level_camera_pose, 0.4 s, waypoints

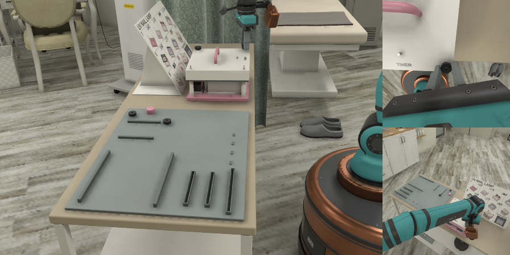R 185 471 1487, 0 100 0, -14 0 99, 26. Camera 610, -2 48 87, 100 5 0
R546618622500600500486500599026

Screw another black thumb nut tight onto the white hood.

R546618622500600499533501594000
